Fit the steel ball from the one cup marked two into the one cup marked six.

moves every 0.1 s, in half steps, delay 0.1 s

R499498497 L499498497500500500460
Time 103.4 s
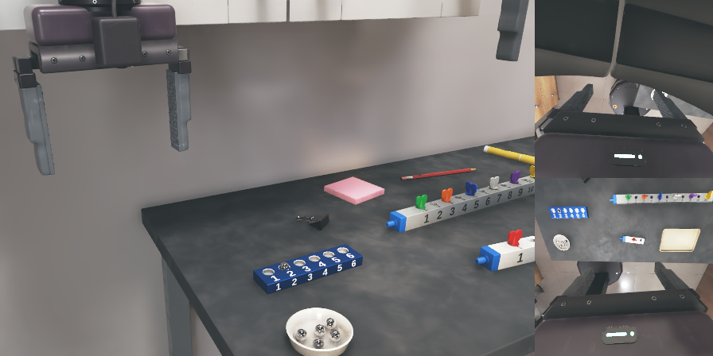C522 R578518386500600500584500555110e644431353 L469537351500600500584500554110e446450283

L507504490504502502460
L519514480507506504460e495498488
R502498496 L536528482512510504500e496502494
L552538495515512505500
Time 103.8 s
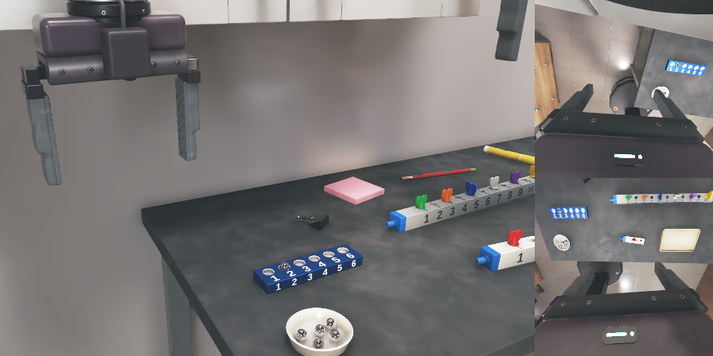C522 R578518386500600500584500555110e644431353 L473541349498600505586499551099e445450281

L562548515517514506460
L569552537521516508460
L571552551522518509460e531522563
L567550558522518509466
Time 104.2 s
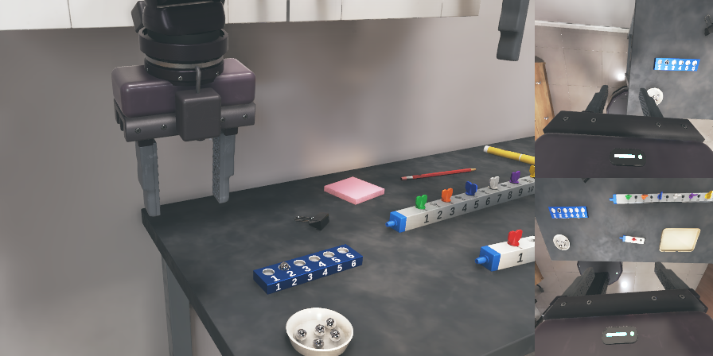C522 R578518386500600500584500555110e644431353 L488552356493598520592498540042e448455291

L563548563522518509500
L559548565522518509500
L555550565521518508500
L551554568517516506500
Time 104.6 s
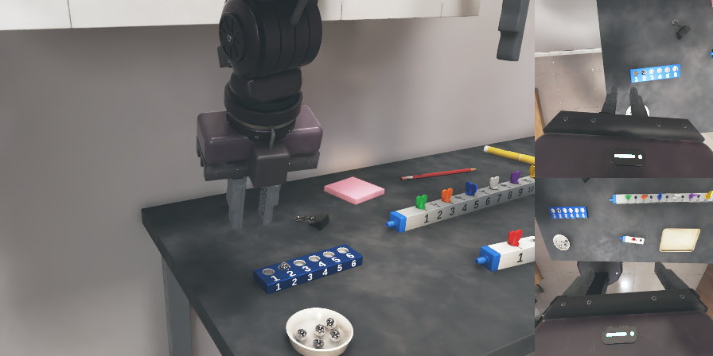C522 R578518386500600500584500555110e644431353 L501563371491593536596499527022e458463304

L539552560512510504500e533570541
L526546547e526564529
L513536531
L504526518502500501500
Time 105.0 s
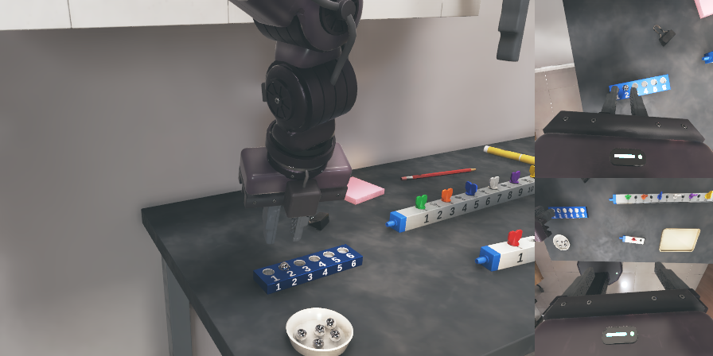C522 R578518386500600500584500555110e644431353 L508574382491591540597500522022e464474311

L501516507
L499508502
L497502501
hold
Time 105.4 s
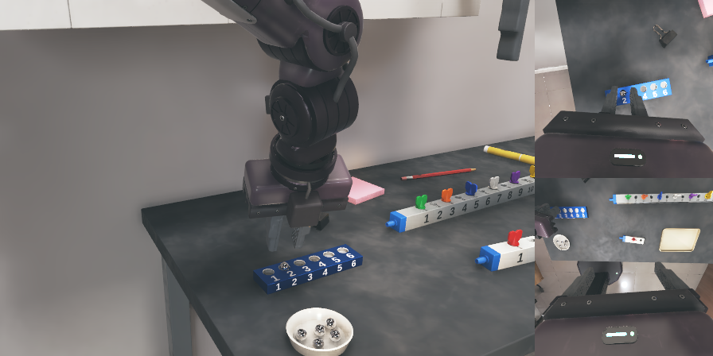C522 R578518386500600500584500555110e644431353 L508577384490591541597500523022e466476312

L499500497
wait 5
L500496496
hold
hold
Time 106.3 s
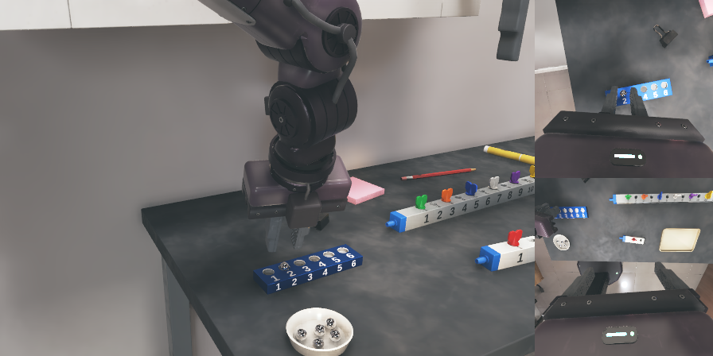C522 R578518386500600500584500555110e644431353 L508577383491591541597500523022e465476312

L499500497
L499508497
L499516497
L499520497
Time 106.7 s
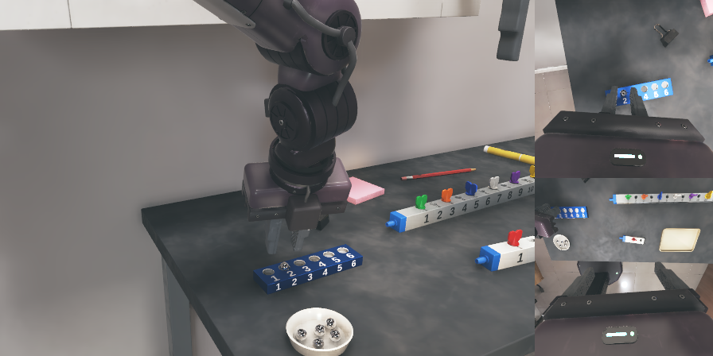C522 R578518386500600500584500555110e644431353 L508579383490591541597500523022e466478312

L499518497
L499512497
L501510498
L501508498e496518498
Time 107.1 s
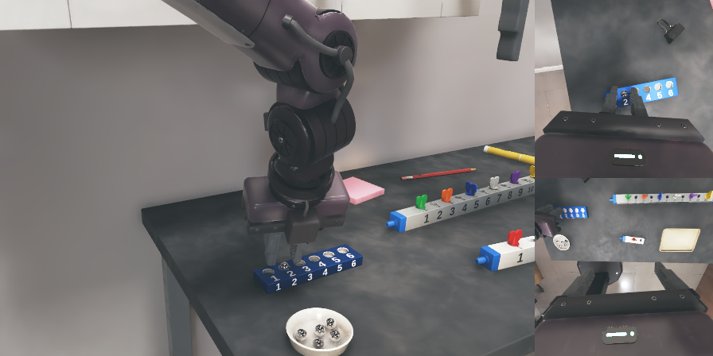C522 R578518386500600500584500555110e644431353 L508582383490591541597500523022e466480313

Le494522495
L499500497
hold
hold
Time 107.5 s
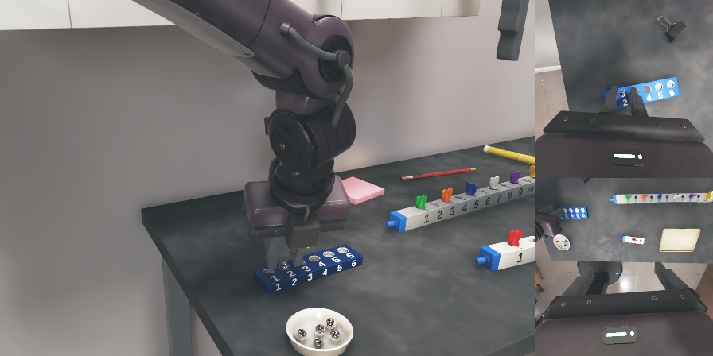C522 R578518386500600500584500555110e644431353 L508583383491591541597500523022e465483312

L499498497500500500493
hold
hold
L499498497502500501493
L499498497502500501494
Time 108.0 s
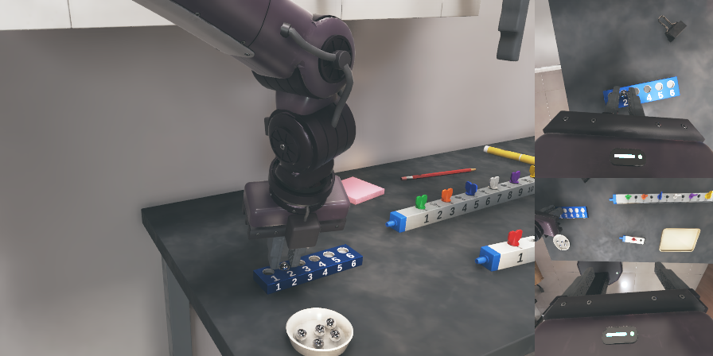C522 R578518386500600500584500555110e644431353 L508583383490591541597500522012e465483312

L499498497500500500496
hold
L501498498500500500497
L501498498500500500497
L499498497501500498497
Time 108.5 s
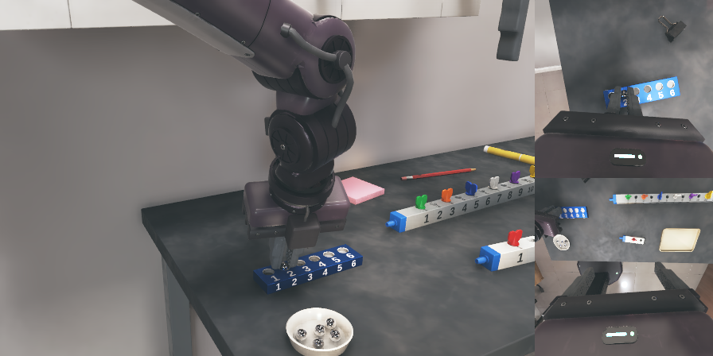C522 R578518386500600500584500555110e644431353 L508583383490591541597500522011e465483312

L499498497501500498497
L499500497500500500497
L501500498500500500497
L499498497500500500497
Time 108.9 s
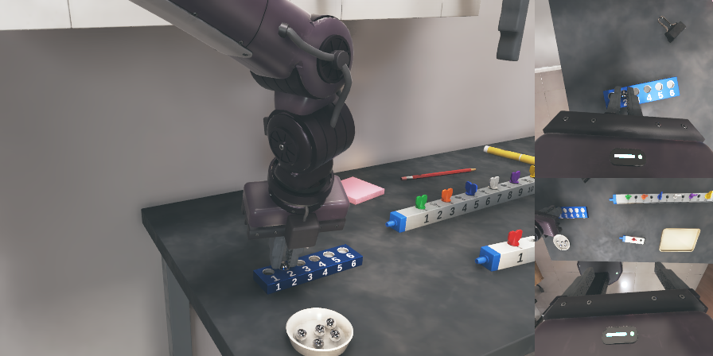C522 R578518386500600500584500555110e644431353 L508583383491591541597500522011e465483312

L499492497500500500497
L501484498
L506476501
L515470505
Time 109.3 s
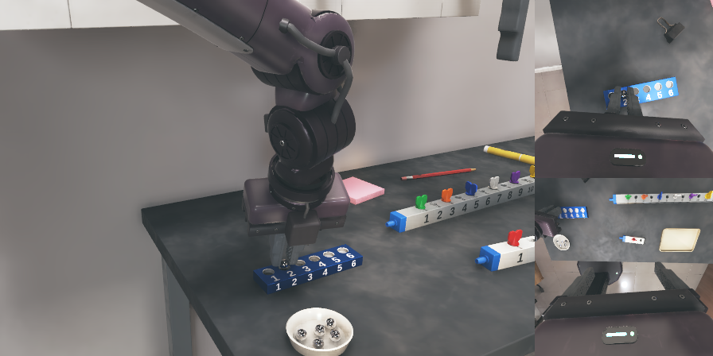C522 R578518386500600500584500555110e644431353 L508581383491591541597500523011e465481312

L532470516
L549474527
L561484530e557498533
L561494530502500501497
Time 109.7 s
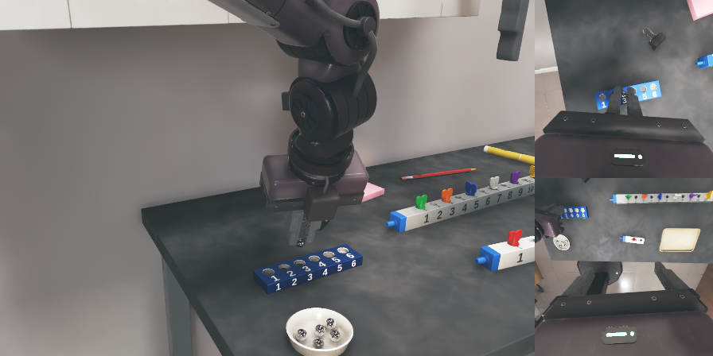C522 R578518386500600500584500555110e644431353 L517575388491591541597500522011e473480317

L552502526502500501497
L538510519500500500497e544528515
L521512511500500500497e528532507
L512512504e513524502
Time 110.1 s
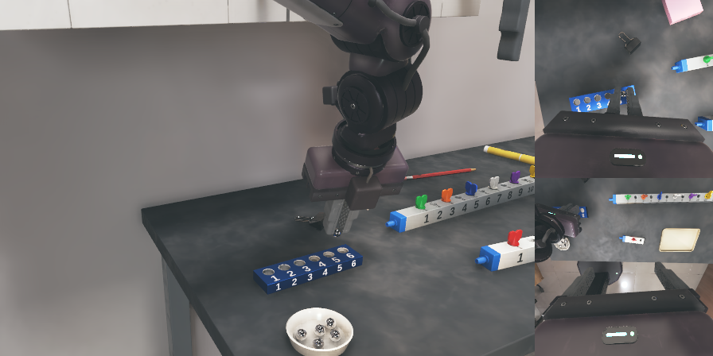C522 R578518386500600500584500555110e644431353 L527577394490591541597500523011e482485320

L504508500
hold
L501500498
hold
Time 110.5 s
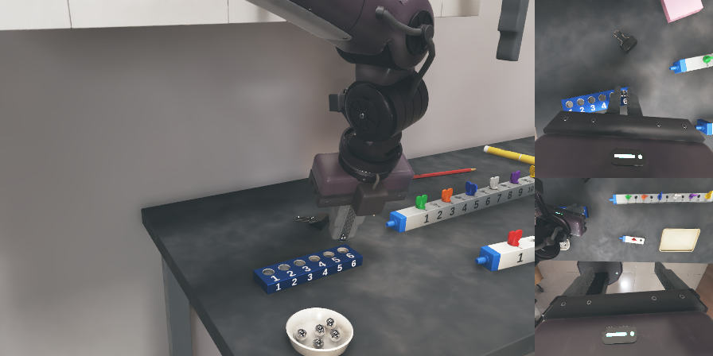C522 R578518386500600500584500555110e644431353 L528578394490591541597500522011e483486320

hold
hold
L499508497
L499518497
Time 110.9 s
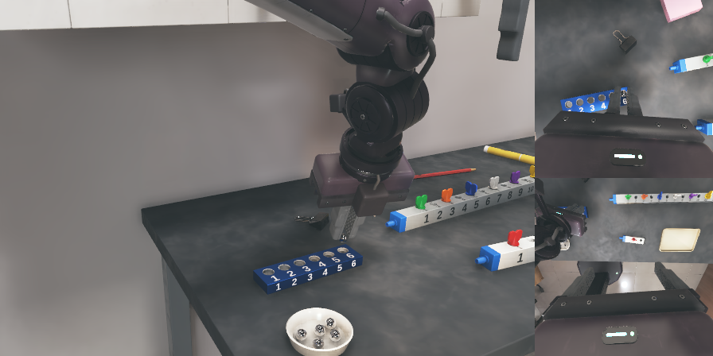C522 R578518386500600500584500555110e644431353 L528579395490591541597500522011e483487320

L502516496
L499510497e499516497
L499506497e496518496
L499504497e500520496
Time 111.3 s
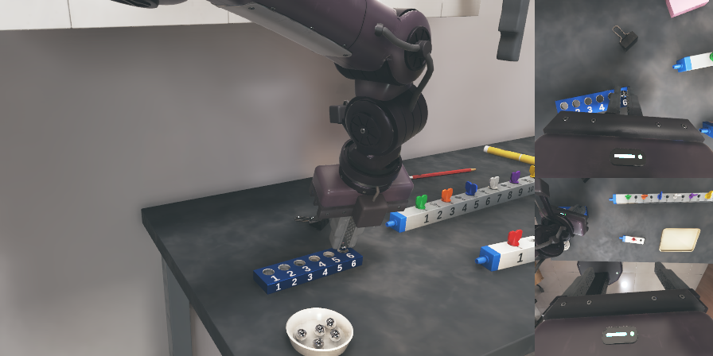C522 R578518386500600500584500555110e644431353 L528582394491591541597500522011e483490320

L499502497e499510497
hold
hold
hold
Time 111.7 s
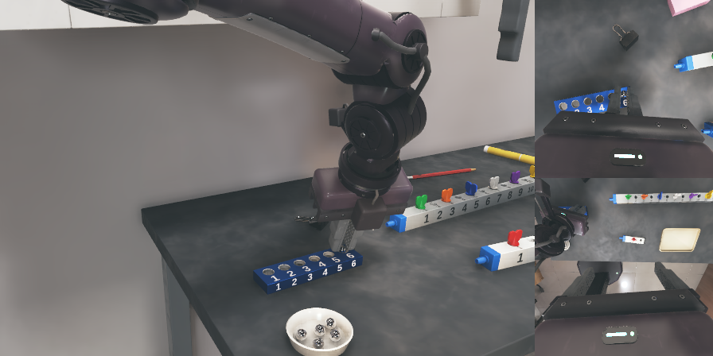C522 R578518386500600500584500555110e644431353 L528583394490591541597500522011e483492320

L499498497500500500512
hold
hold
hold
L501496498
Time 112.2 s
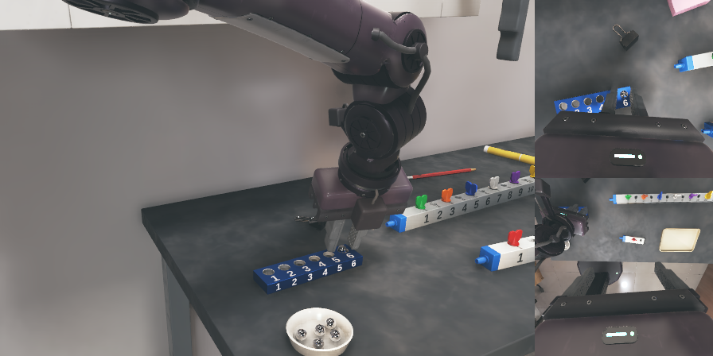C522 R578518386500600500584500555110e644431353 L528583394490591541597500522023e483492320

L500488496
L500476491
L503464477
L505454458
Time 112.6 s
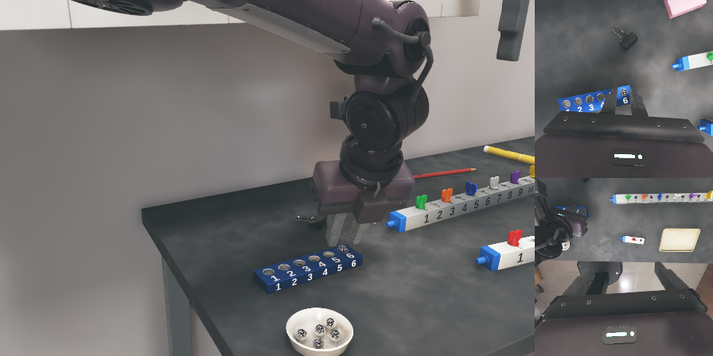C522 R578518386500600500584500555110e644431353 L529578392490591541597500522023e481490319

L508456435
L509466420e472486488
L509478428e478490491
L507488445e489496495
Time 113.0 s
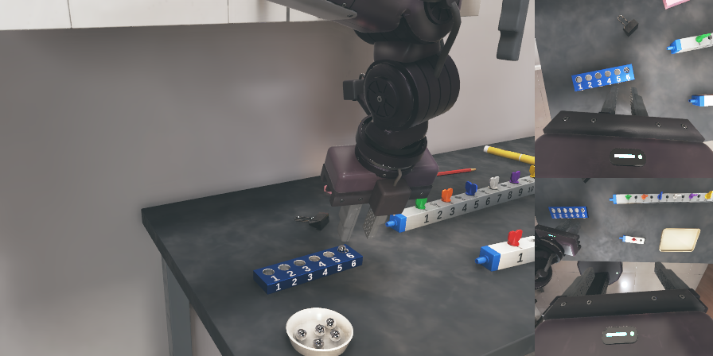C522 R578518386500600500584500555110e644431353 L531571377491591541598500522023e474486317

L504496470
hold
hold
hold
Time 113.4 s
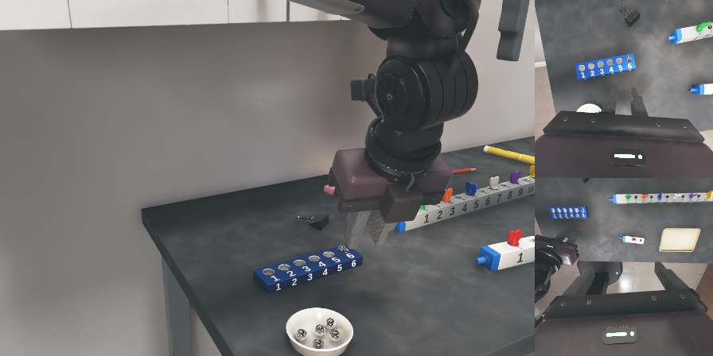C522 R578518386500600500584500555110e644431353 L531570374490591541597500522023e473486316

hold
hold
hold
hold
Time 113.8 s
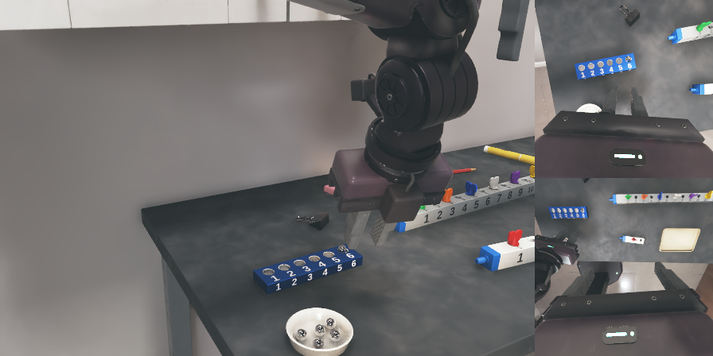C522 R578518386500600500584500555110e644431353 L531570374490591541597500522023e473486316

hold
hold
hold
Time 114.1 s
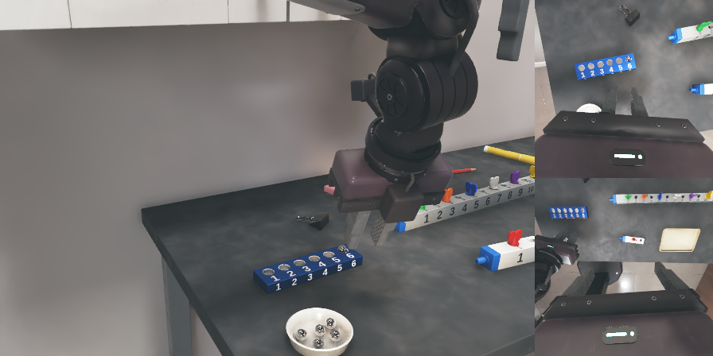C522 R578518386500600500584500555110e644431353 L531570374490591541597500522023e473486316

hold
hold
hold
hold
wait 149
done
